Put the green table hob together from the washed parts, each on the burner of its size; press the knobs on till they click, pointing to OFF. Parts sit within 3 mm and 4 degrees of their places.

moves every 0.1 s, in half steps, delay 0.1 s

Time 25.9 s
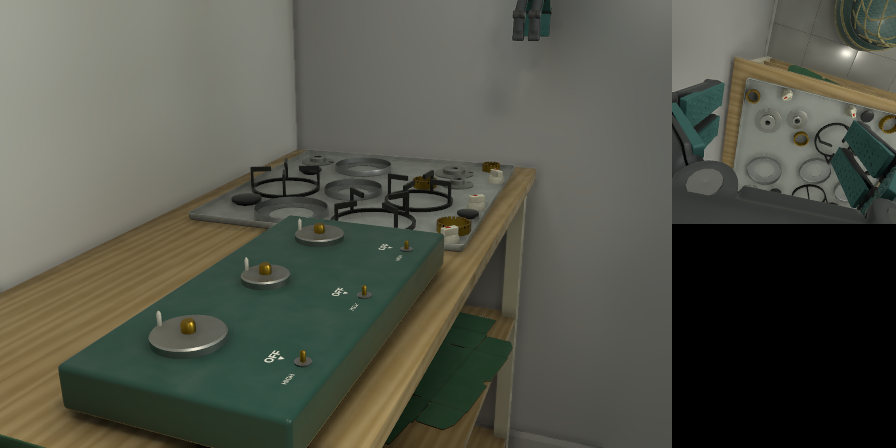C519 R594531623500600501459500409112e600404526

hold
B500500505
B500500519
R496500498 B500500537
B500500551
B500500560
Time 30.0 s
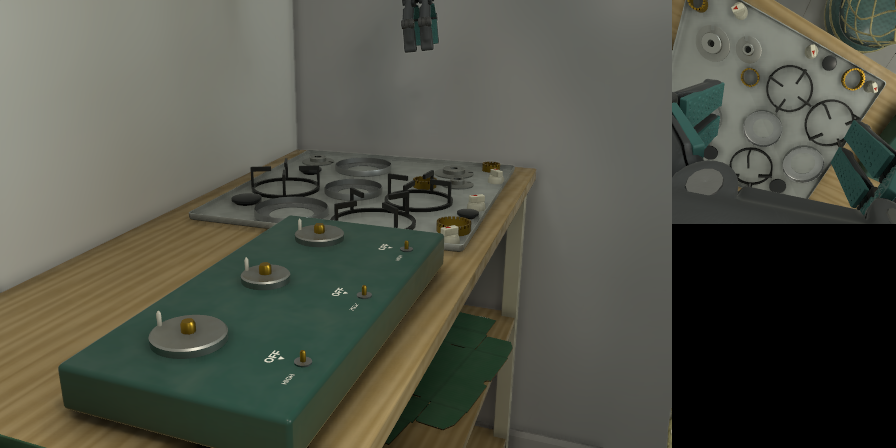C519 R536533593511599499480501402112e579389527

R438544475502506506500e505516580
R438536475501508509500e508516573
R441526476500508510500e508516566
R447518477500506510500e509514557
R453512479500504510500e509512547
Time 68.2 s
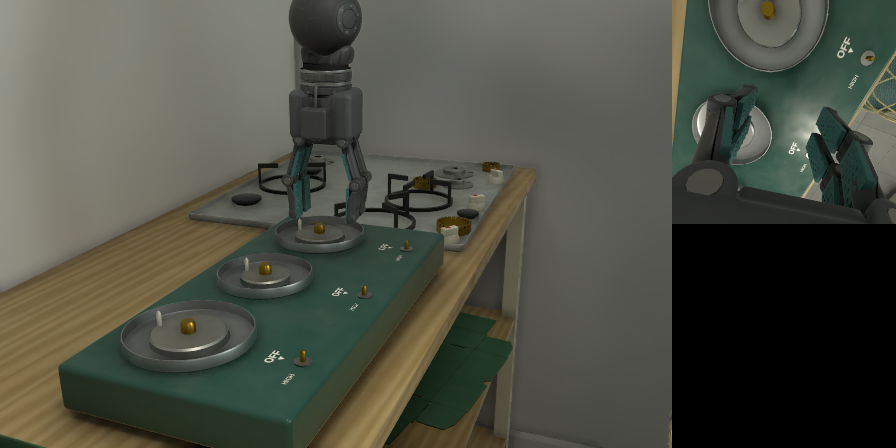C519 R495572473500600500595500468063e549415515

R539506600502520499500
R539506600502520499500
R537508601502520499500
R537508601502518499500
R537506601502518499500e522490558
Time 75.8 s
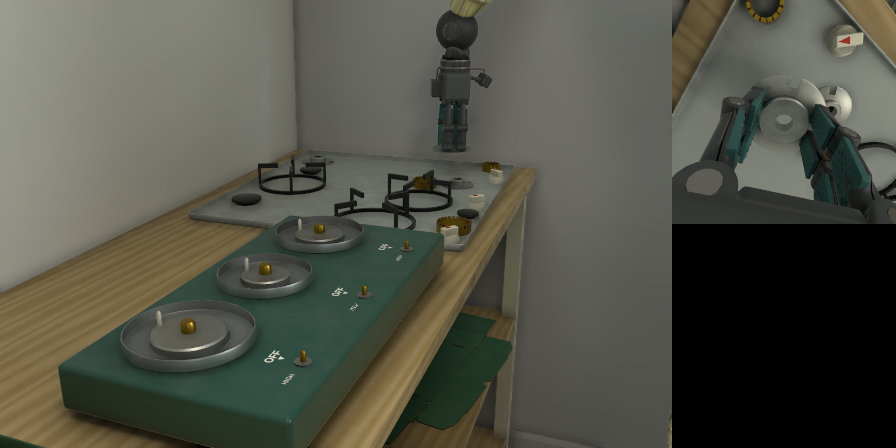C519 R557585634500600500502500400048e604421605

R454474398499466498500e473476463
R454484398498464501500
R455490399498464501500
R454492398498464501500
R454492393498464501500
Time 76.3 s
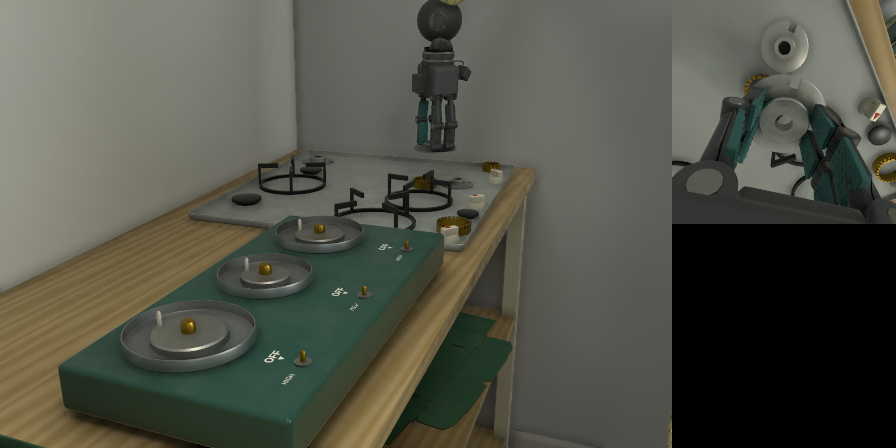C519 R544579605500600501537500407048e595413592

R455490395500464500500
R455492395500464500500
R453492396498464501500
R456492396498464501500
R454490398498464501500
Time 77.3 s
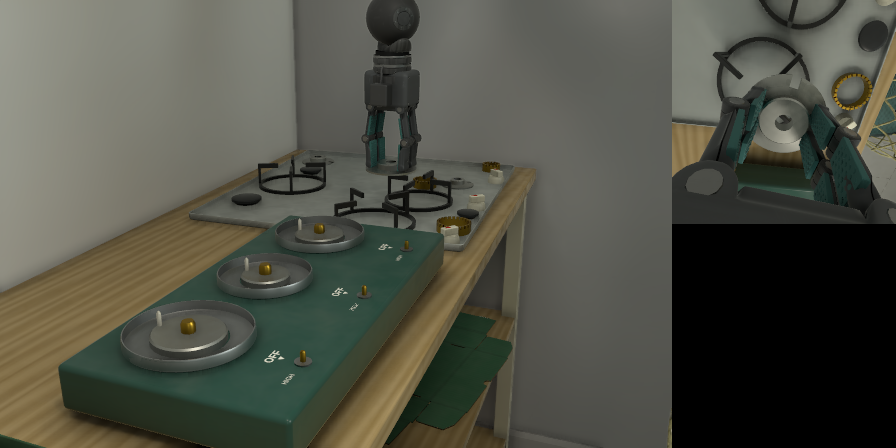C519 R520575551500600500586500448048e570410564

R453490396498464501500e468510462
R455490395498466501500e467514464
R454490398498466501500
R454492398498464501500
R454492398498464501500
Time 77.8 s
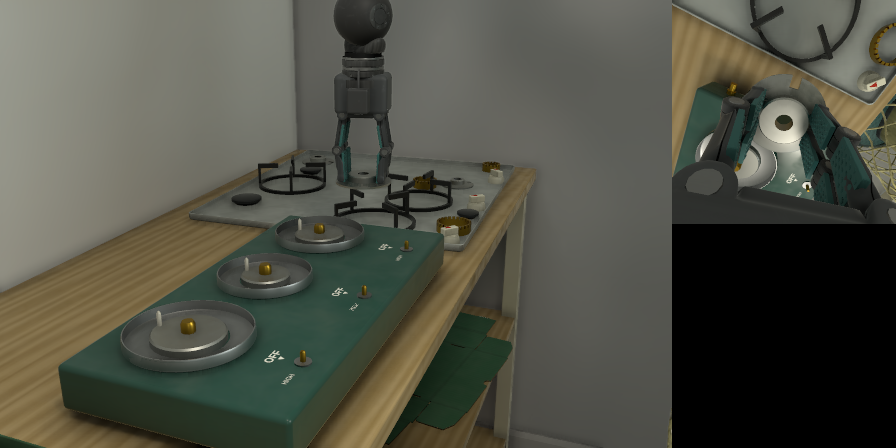C519 R506573520501600500599500483048e561413553

R454492398500464500500
R456492396500464500500
R454492398498466501500
R455492399498466501500
R455492399498464501500e466534466
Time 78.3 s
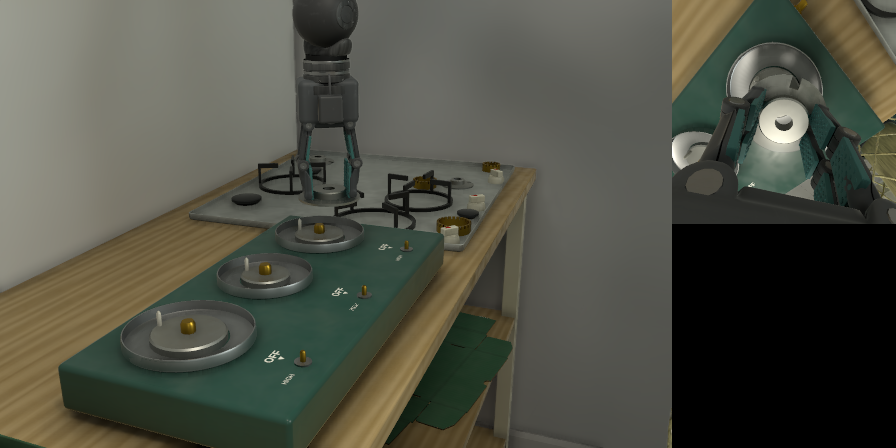C519 R493571492501600501599499517048e551419541

R454490398498464501500e466536463
R454492398498466501500e465536458
R454492398500466503500e465538454
R454492398500464503500
R454492398498464501500
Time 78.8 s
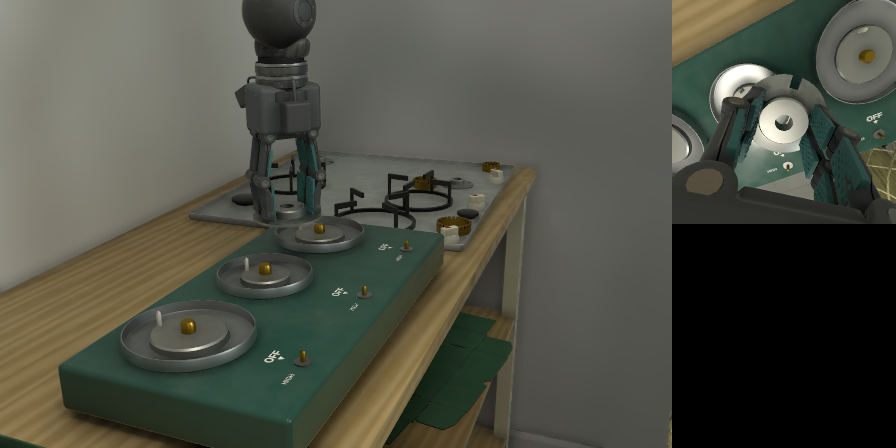C519 R481570467501600501589499546048e541429530

R455492399500466500500
R455492399500466500500
R456492396498464501500
R455494399500464503500
R460500409500464503500e477554443
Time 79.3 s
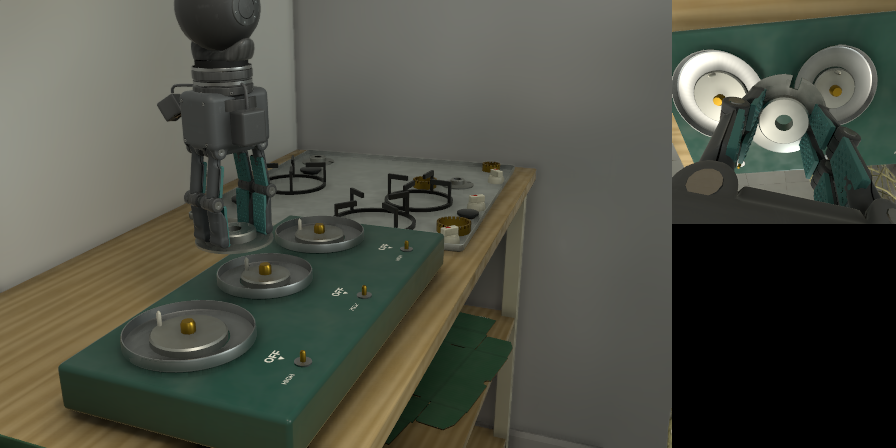C519 R469568439501600501568499573048e532441514

R464506418498466501500e477558447
R471514435498470501500e482552457
R476520453500472503500
R487520475500480503500
R496516491498488501500
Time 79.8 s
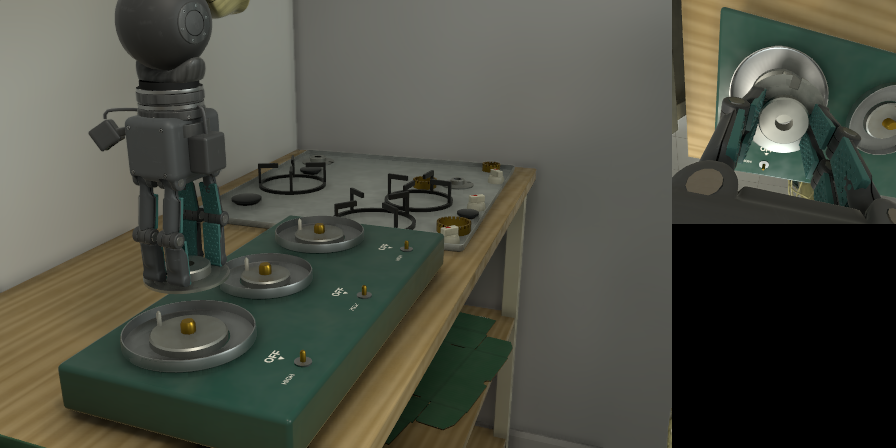C519 R459571418500600501541499591048e527456500

R500508500500494500500
R500502500500498500500
R500500500
hold
hold
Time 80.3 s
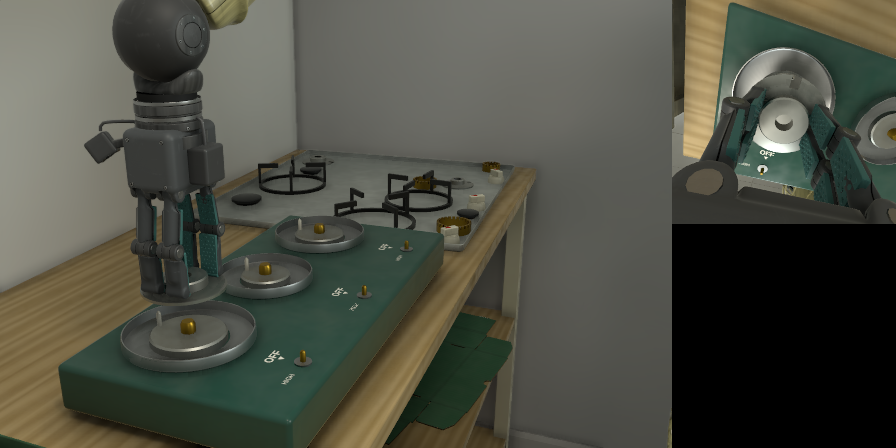C519 R459573417500600501537499593048e526458499

hold
hold
R503498500
hold
hold
R500498500
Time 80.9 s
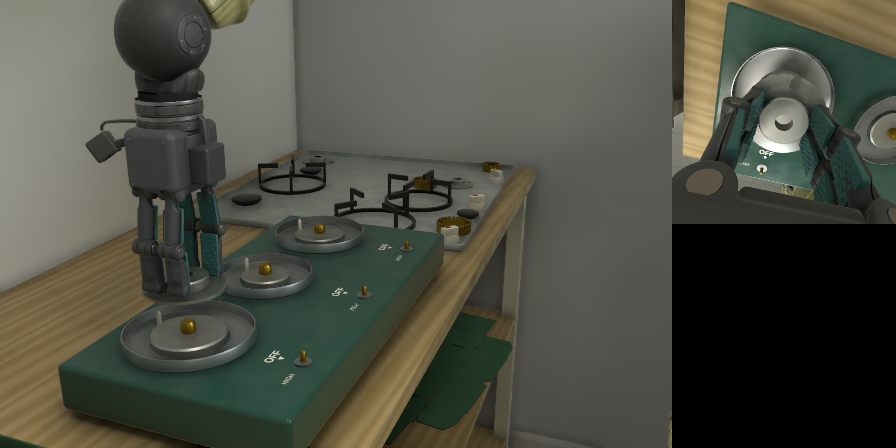C519 R459573417500600501537499593048e526458500

hold
R500510500
R500532497
R500546497
R500542500
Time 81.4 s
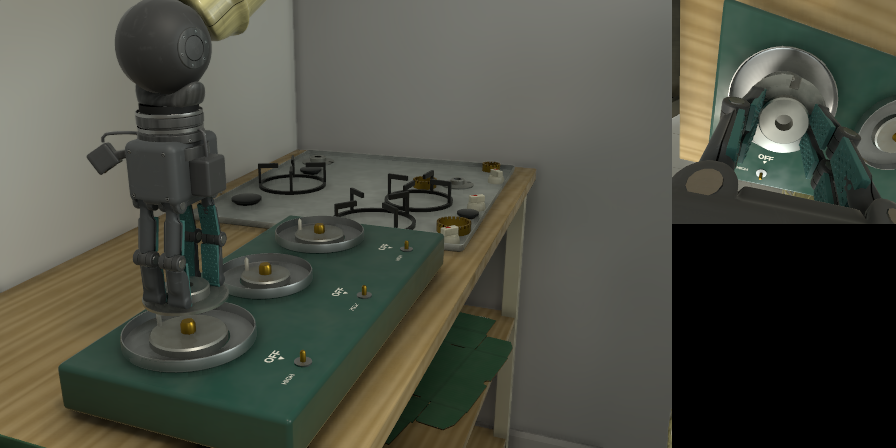C519 R459575417500600500537499593048e525460499

R500530500501500502500
R502522499
R502518499
R500512500
R500506500
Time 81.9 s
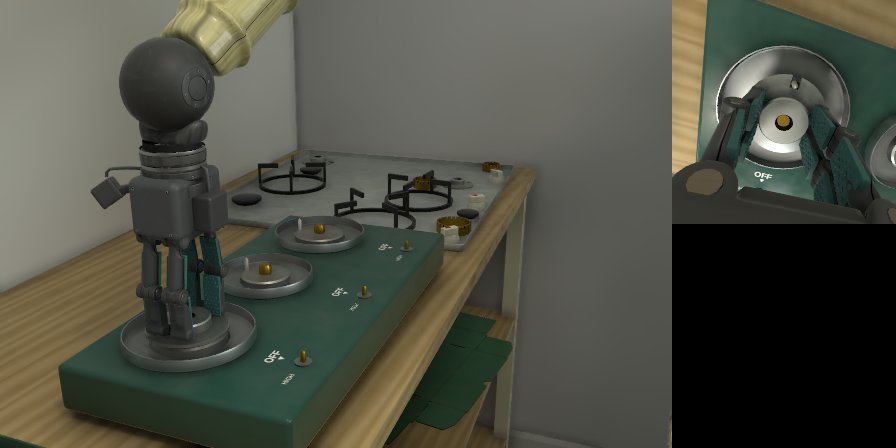C519 R459585417500600501537499593048e524465497

hold
hold
hold
R502500499500500500510
hold
hold
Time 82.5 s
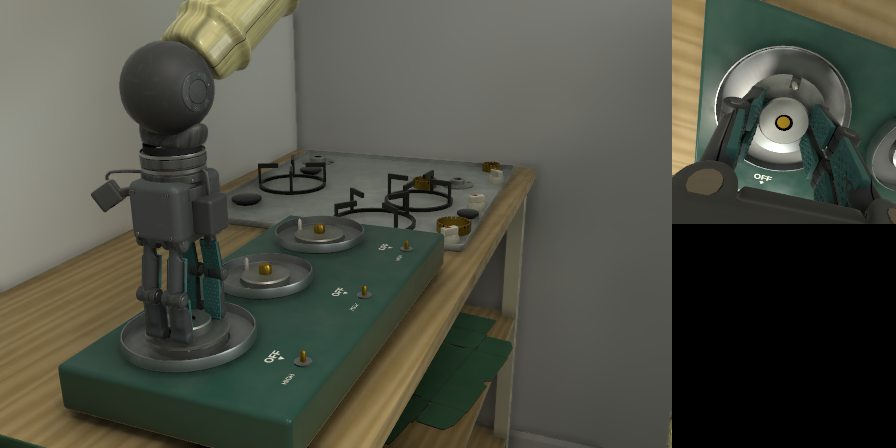C519 R459585417500600501537499593048e524465497

R500500500
hold
hold
R500488500
R501474502
R502458506e504478517
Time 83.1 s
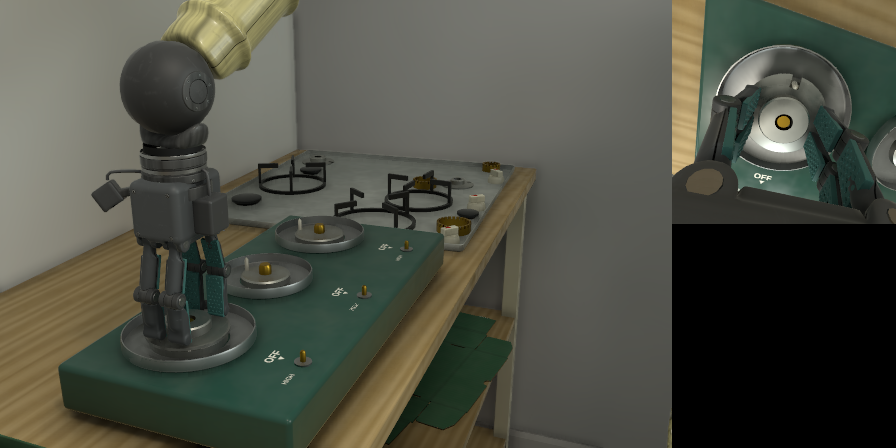C519 R459585417500600501537499593058e524465497

R503448518500500500495
R502446545500506500500
R505452573500516500500
R508468595499524498500
R510484603499530498500
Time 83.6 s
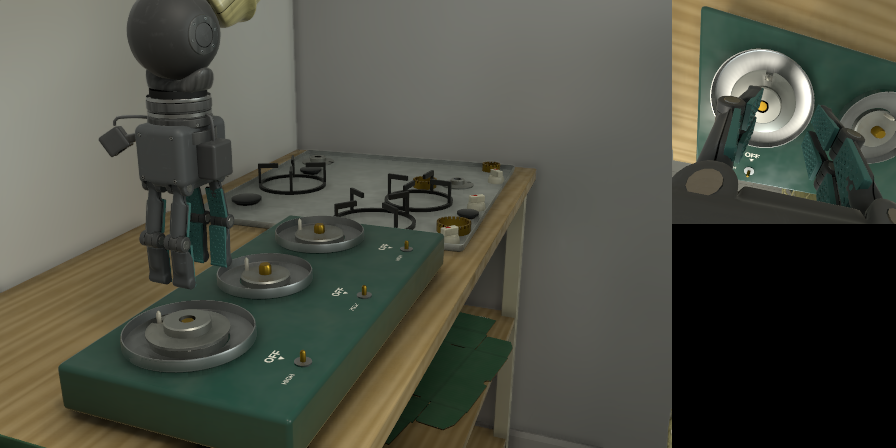C519 R460572426499600501543499591053e527454506

R509496609500536497500e516466574
R509502609502538499500e517472572
R510506611500536500500
R511506612500536500500
R510506611500536497500
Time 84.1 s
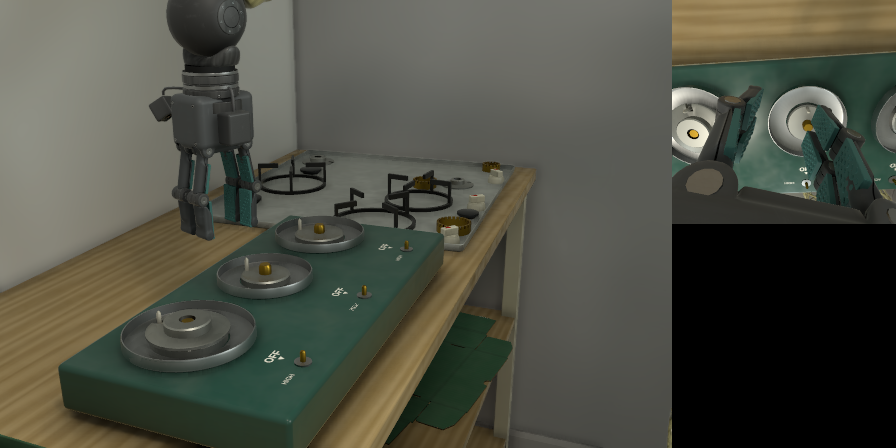C519 R462570456500600500569500572053e532444526

R509506609500536497500
R509506609502536499500
R508506612500538500500e525482559
R510506611500538500500e524486561
R510506611502536499500e525488559
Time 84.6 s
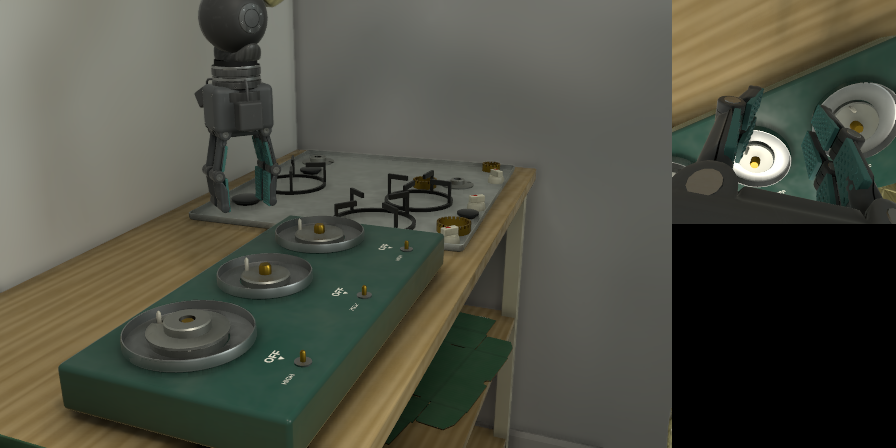C519 R465572483500600500588500547053e539438543

R509506609502536499500
R509506609502536499500
R509506609500536500500
R509506609500536500500
R510506611502536499500
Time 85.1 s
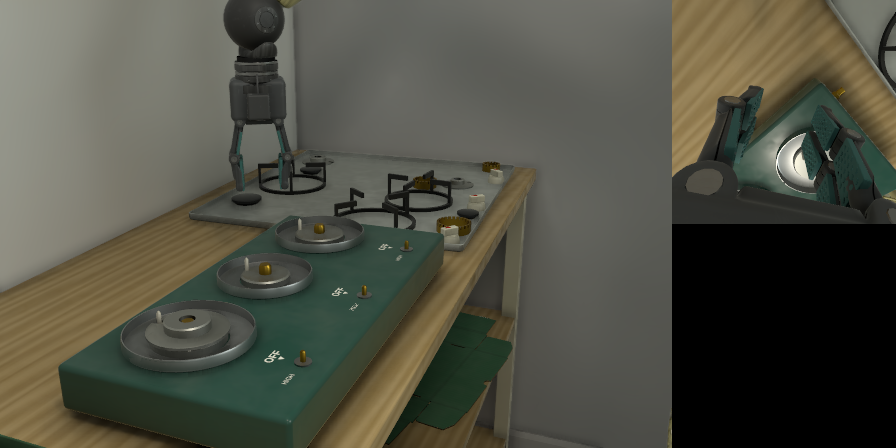C519 R468574517500600500599500510053e546435558

R510506611502536499500e528500549
R509506609500536500500e528502549
R510506611501536502500e526502547
R509506609503538500500e524504544
R509506609502538499500e523508543
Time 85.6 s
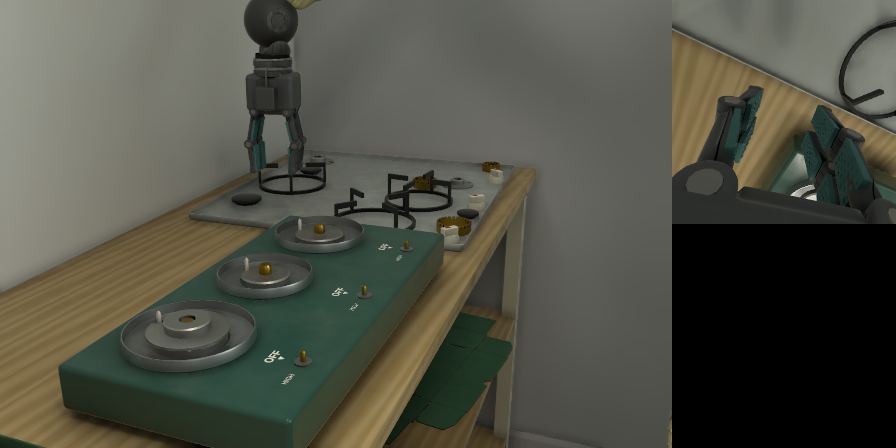C519 R470575544500600499598500479053e554435572

R509506609502536499500
R510506611500536500500
R510506611500536500500
R510506611502536499500
R510506611503536500500
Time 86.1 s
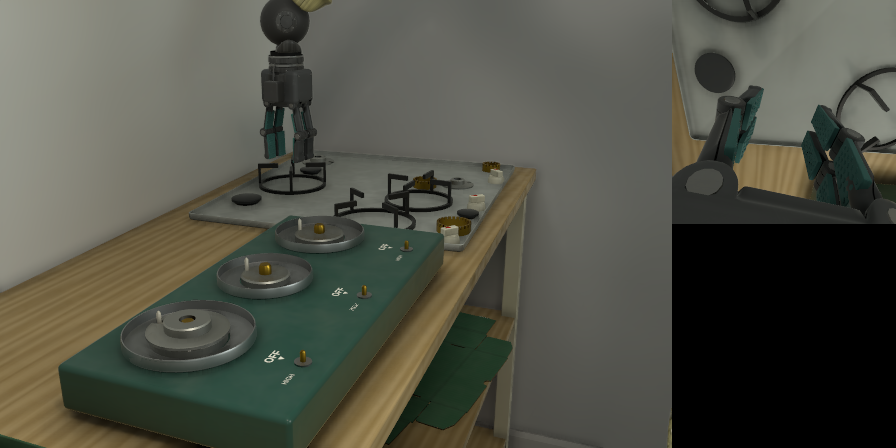C519 R473577574500600499584499446053e561438584

R509506606503536500500
R510504608500538500500e519524538
R510506611500538500500e521528539
R510506611502536499500e517528534
R509506609503536500500
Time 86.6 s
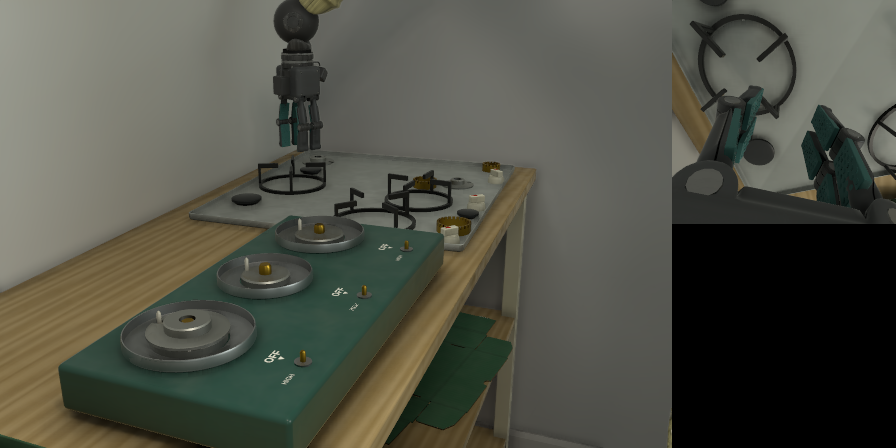C519 R476579605500600499561499420053e566443594

R510504608501536502500
R512504610500536500500
R510506611502536499500
R509508609503538500500
R509506599503538500500
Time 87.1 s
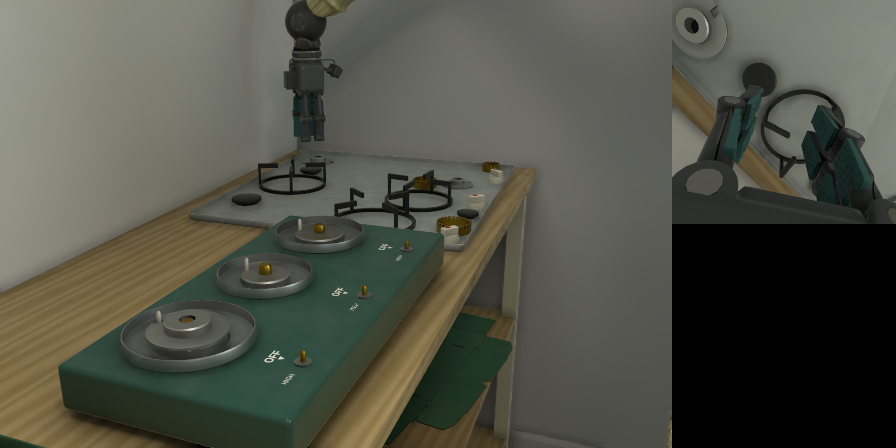C519 R479581638501600499527499404053e569453602

R510504591502536499500
R509506582501536502500
R507512571501536502500
R506516560502536499500
R504520547502536499500
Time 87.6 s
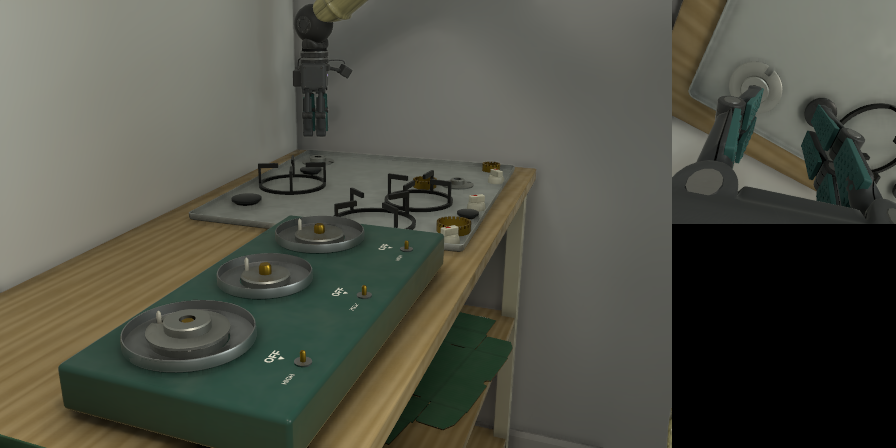C519 R481583661500600499495499400053e569465606

R502522530503534500500
R504522519501530502500
R503516508501520502500
R501510502501512502500
R499504498500506500500
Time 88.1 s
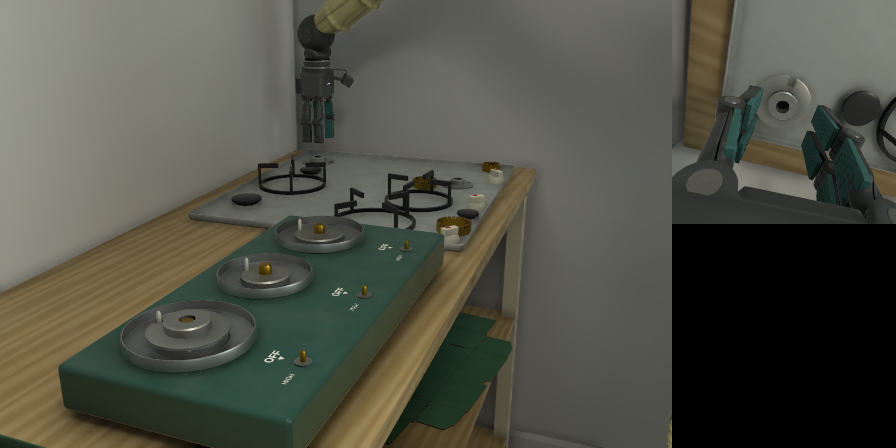C519 R482589671500600500464500407053e566474607

hold
hold
hold
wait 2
R499496496
hold
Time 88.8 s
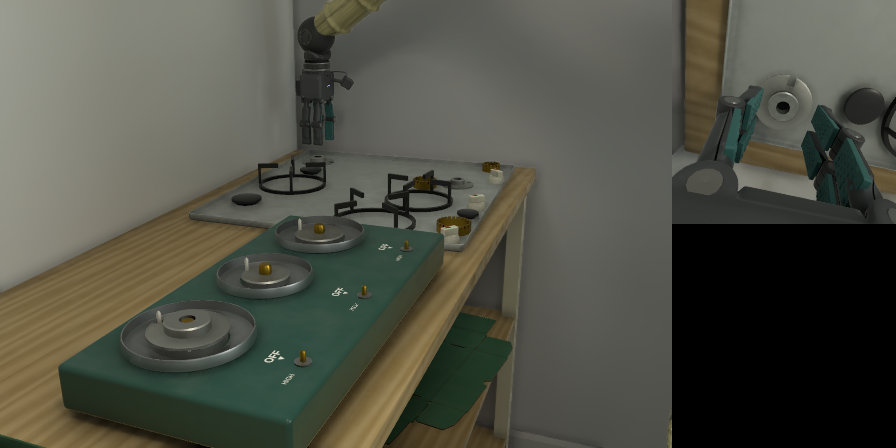C519 R482590671500600500462500408053e565475606

hold
hold
R499520498500506500500
R498540501500510500500
R498542501
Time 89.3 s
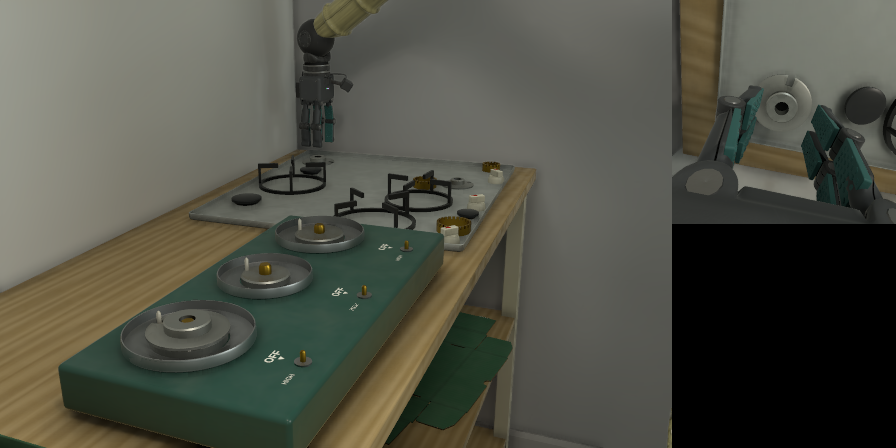C519 R482593670500600499459500409053e565476606

R497532500
R500522497
R502514499
R502508499
hold
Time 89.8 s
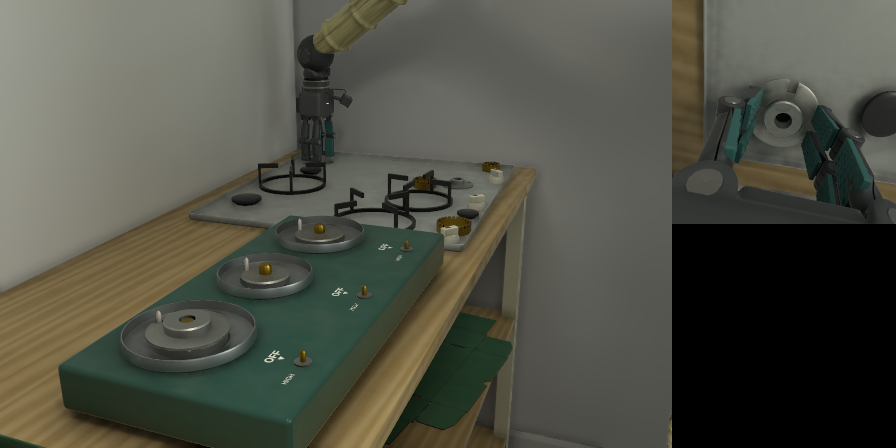C519 R481600671500600499458500409053e563483606

R499500498
R500498497500500500475
R500498497
hold
hold
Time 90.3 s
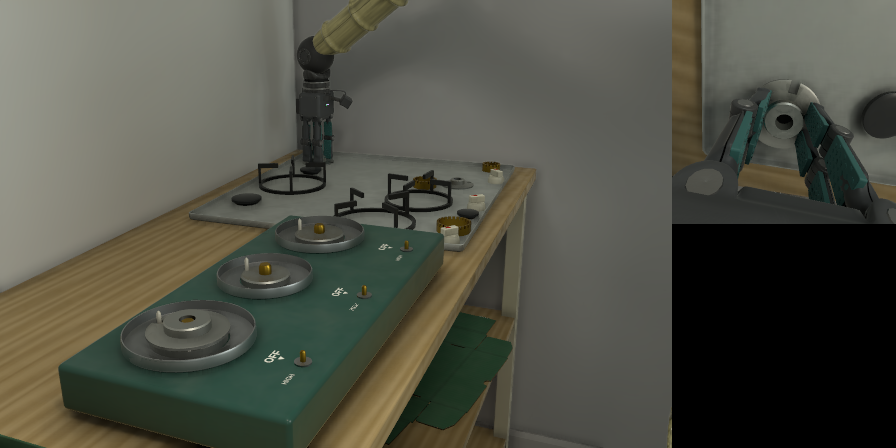C519 R481601671500600499458500409038e563484606

hold
hold
R502490499
R500480497
R500468497
R499458496e512470504
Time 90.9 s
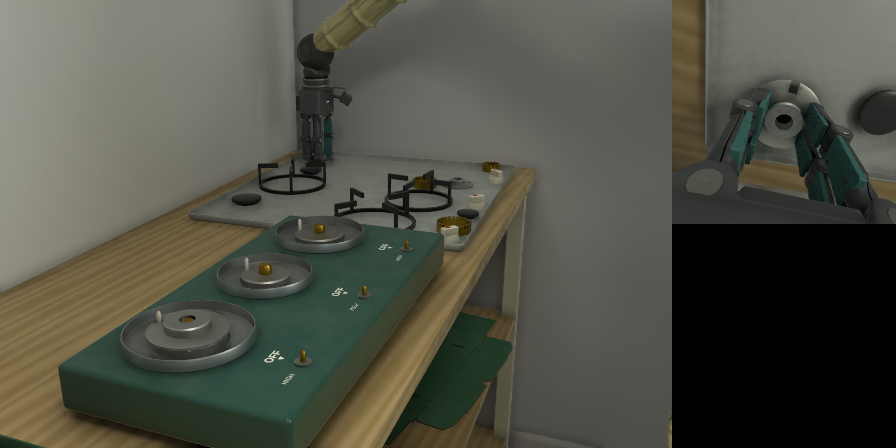C519 R481598671500600499458499409038e563482606

R500446486502494499500
R503440473500484500500
R503442456500474500500
R503450442500468500500
R503462432500464500500
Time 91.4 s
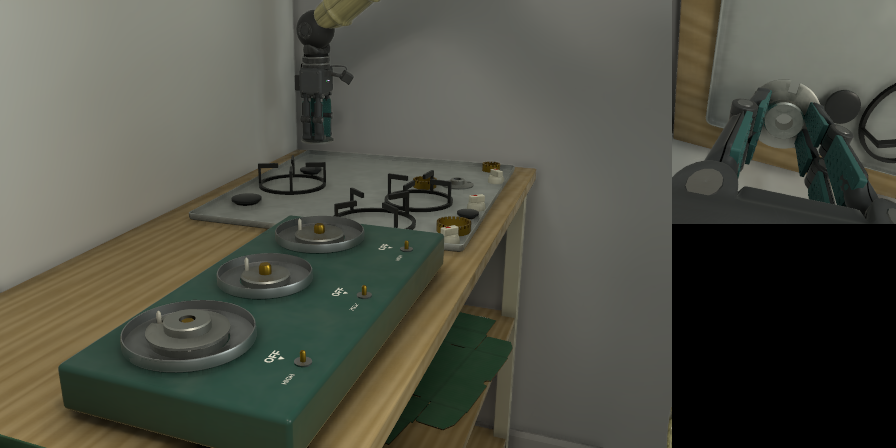C519 R482586666500600500468500405038e567468606

R502472427499462498500
R503478424499464498500
R503482424500464500500
R504486423500462500500
R504488423499462498500
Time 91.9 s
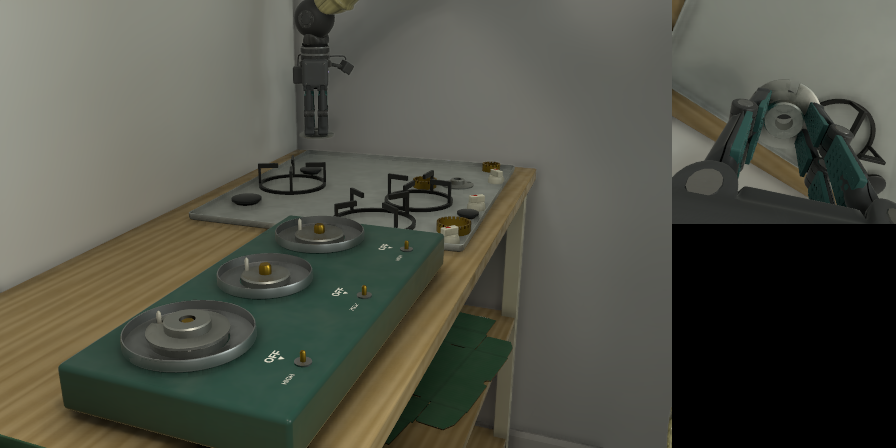C519 R482579647500600500502500400038e571452603

R503490422499462498500
R503492422498464501500e511474495
R504492423498464501500e512476496
R506492425500462500500e507476493
R504490423500462500500
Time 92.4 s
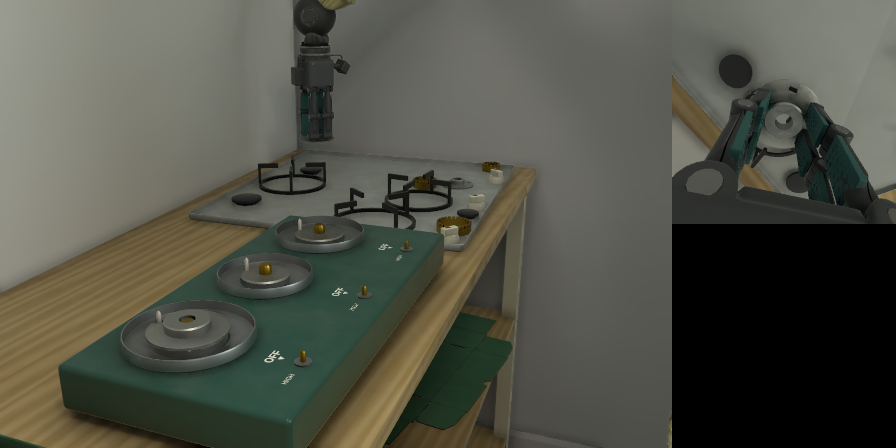C519 R484577624500600500540500408038e573443600

R503492422499464498500
R504492423499464498500
R504490423500462500500
R504490423500462500500
R504492423499464498500
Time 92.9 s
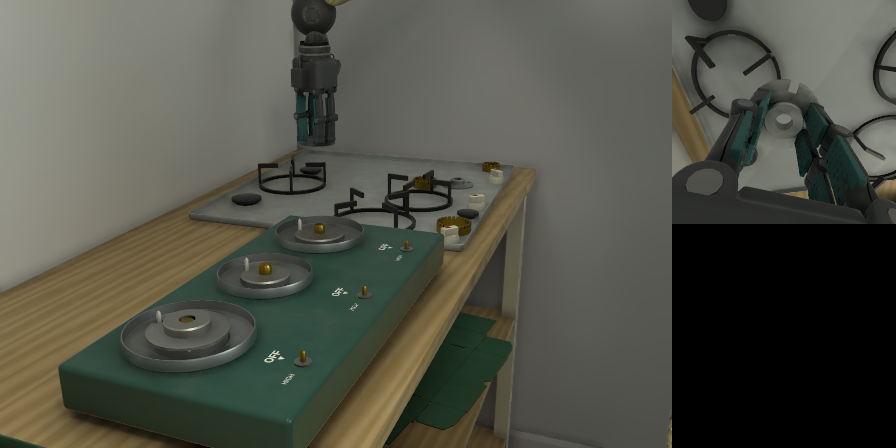C519 R485575603500600500570500428038e573437596

R504492423500464500500
R504492423498462501500
R506492425498462501500e500492493
R506492425499464498500e497492490
R504492423499464498500e492492486
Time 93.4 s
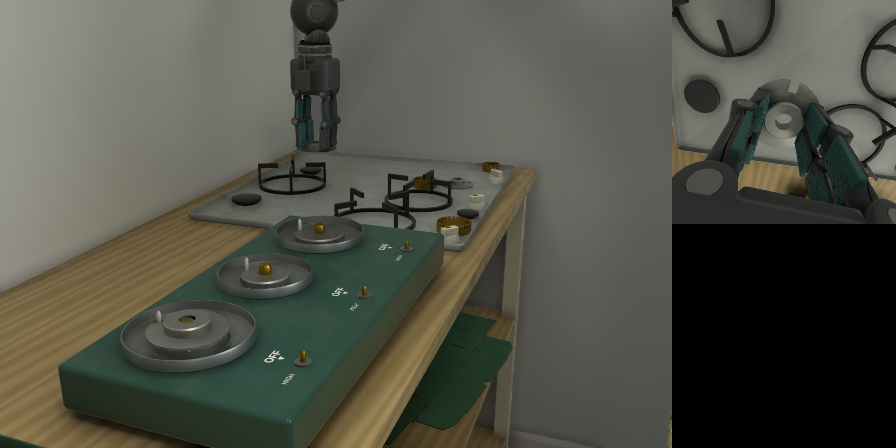C519 R486574585500600500589500454038e572432591

R503492422500462500500e491490484
R506492422500462500500
R506490425500464500500
R506492425500464500500
R504492423499462498500
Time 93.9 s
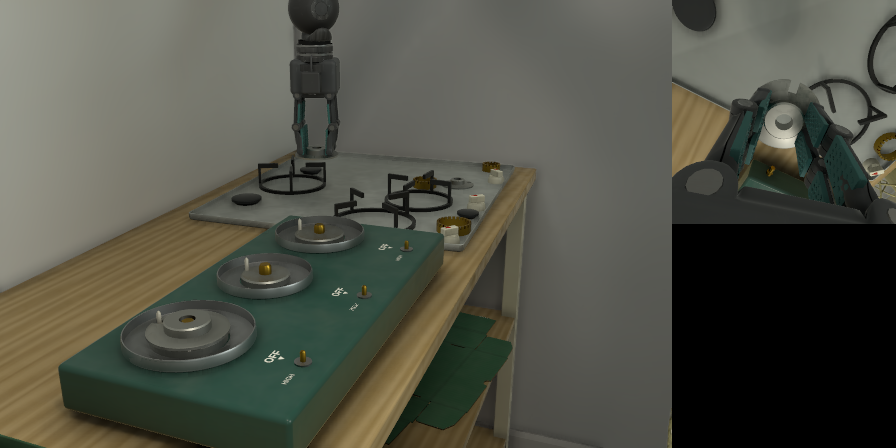C519 R487571562500600501600500491038e569429586

R504492423499462498500
R504492423498464501500e488500484
R504492423498464501500e488500484
R506492425500462500500e486498480
R504492423500462500500
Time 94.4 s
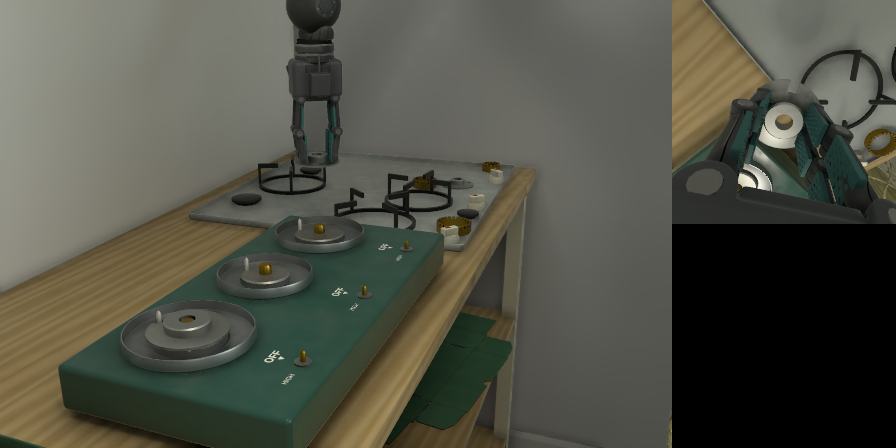C519 R488570541501600500596499526038e565428580

R504492423500464500500
R504492423500464500500
R506492425500464500500
R504492423497462500500
R504492423497462500500e482508481
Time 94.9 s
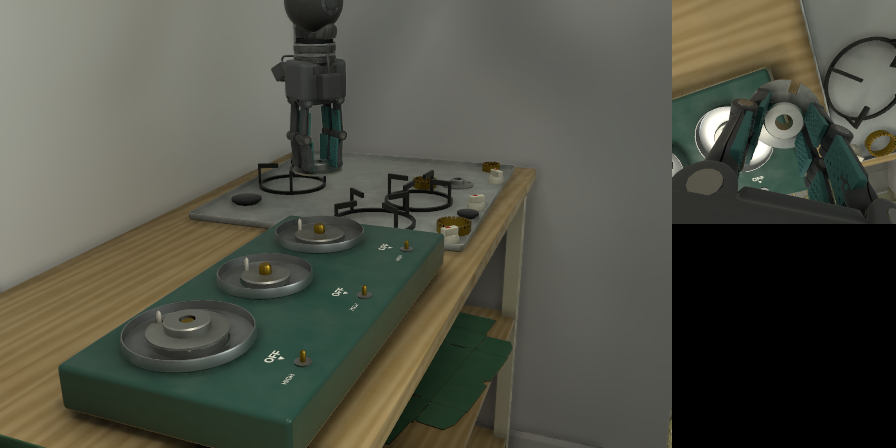C519 R489568521501600501581499558038e559427572

R506496425500464500500e478508476
R505498428500464500500
R505502430500462500500
R505508438500464500500
R504514453500468500500
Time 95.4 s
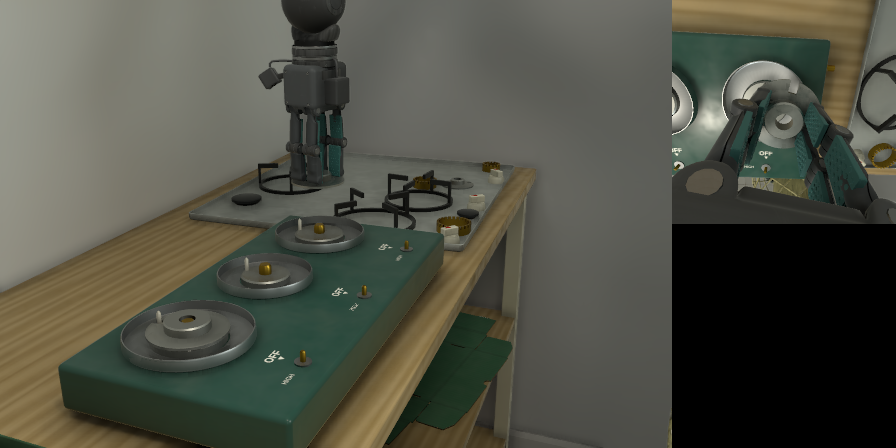C519 R490568501501600501556498583038e553429564

R501516467498472501500
R503516483498478501500
R501512494500486500500
R500506497500494500500
hold
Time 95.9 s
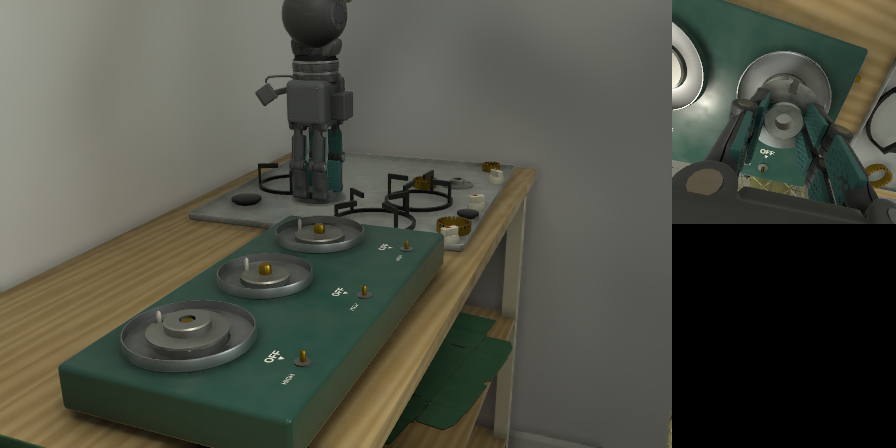C519 R490572495501600501538499592038e549433561

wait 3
R500500500
R501500502
R501500502
hold
hold
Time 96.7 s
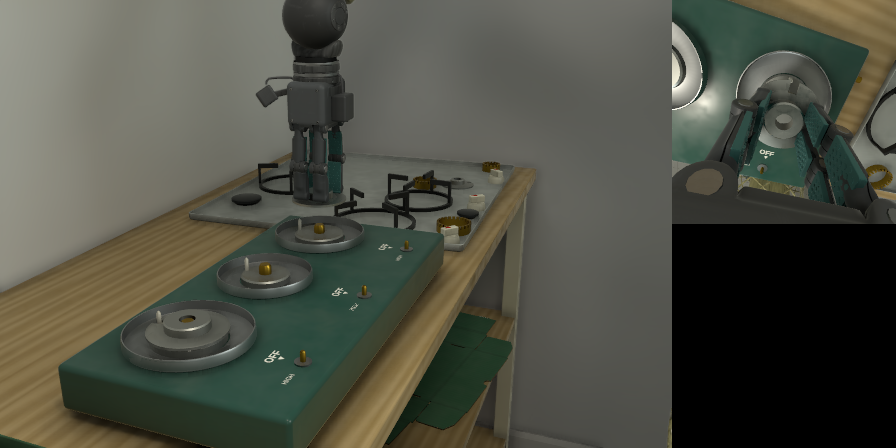C519 R491572495500600501538499593038e549433561

R502522499500498500500e491518501
R502544499
R500548500
R497534500
R502526499
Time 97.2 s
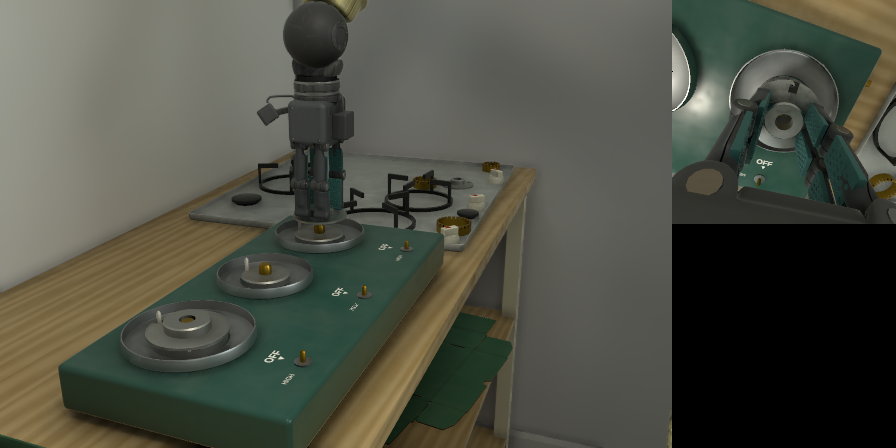C519 R490579495501600501537499593038e546437560

R502520499
R500514500
R500508500
hold
R502502499
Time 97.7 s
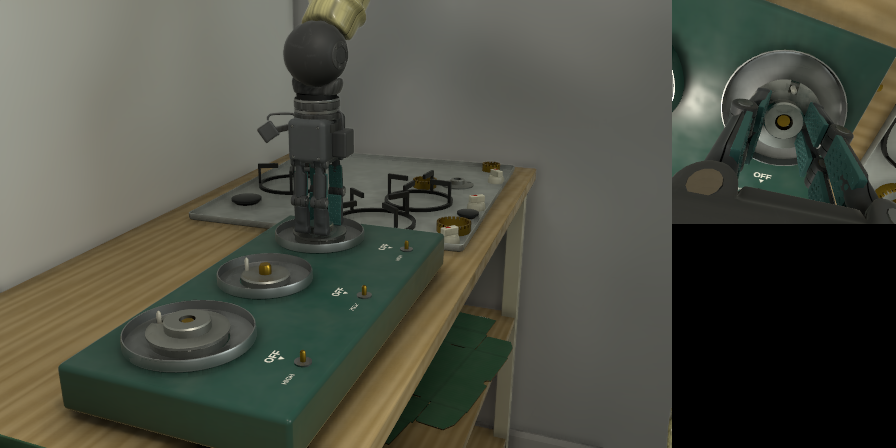C519 R491584495501600501537499593038e544440558

hold
hold
R500502500500500500510
hold
hold
hold
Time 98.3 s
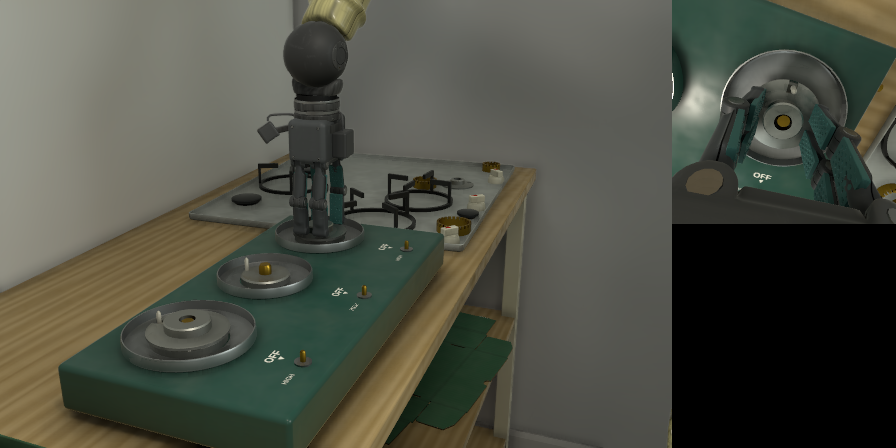C519 R491585495501600501537499593048e544440558

R502500499
hold
hold
hold
R500492500
R500482500
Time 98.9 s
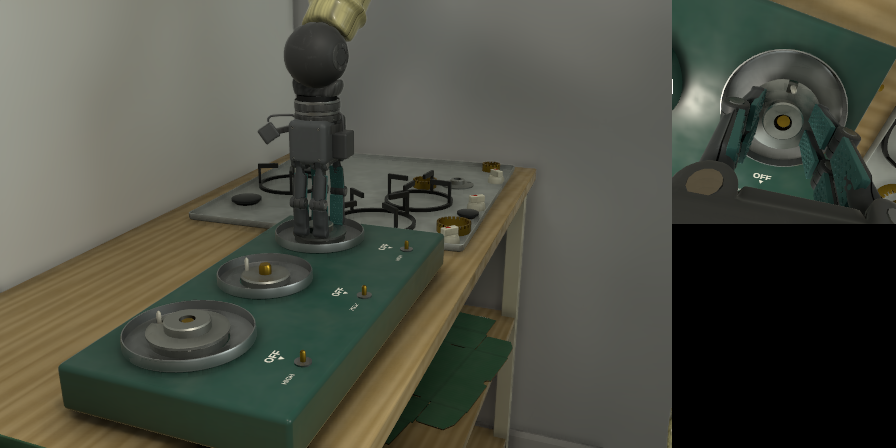C519 R491585495501600501537499593048e543440558

R500468500
R503460505500502500500
R512458521500508500500
R522460538500516500495e537472538
R530470552500524500500
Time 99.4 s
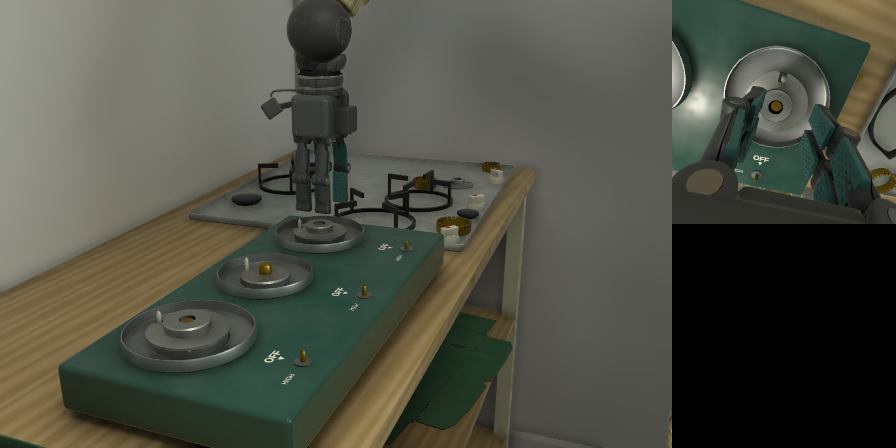C519 R492576498500600501541499591048e548435561

R534482562500532500500
R536494565499536498500
R536498565499538498500
R538502567500538500500
R538504567500538500500
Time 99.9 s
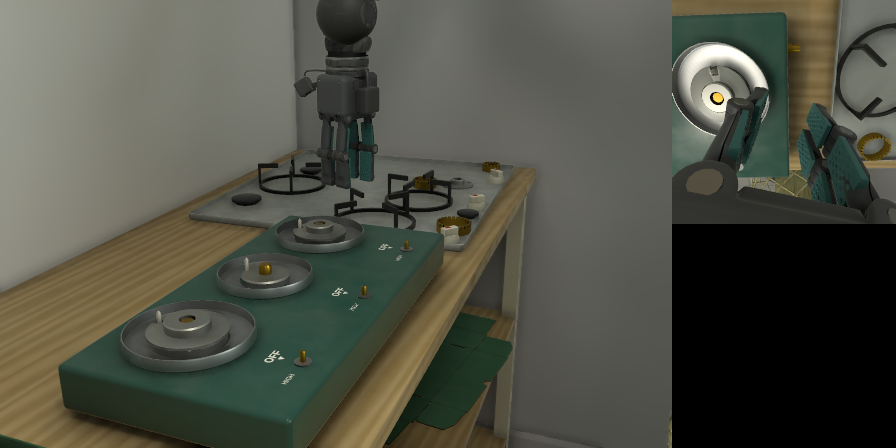C519 R502572515500600500567500574043e559427572

R536506565502538499500e532484528
R535508566502538499500e531486527
R535508566500536500500
R538506567500536500500
R536506565502538499500
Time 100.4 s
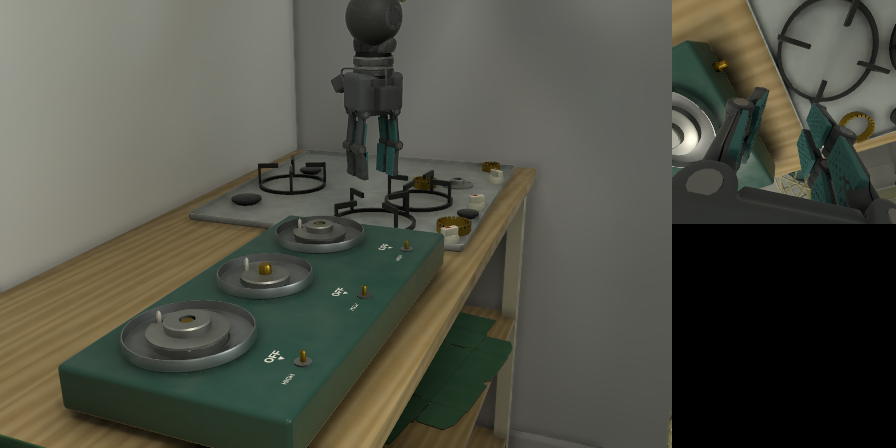C519 R512574534500600500589500546043e569422579

R536508565502538499500
R536508565502538499500
R538506567502538499500e533490523
R536506565500538500500e533492523
R536508565500536500500
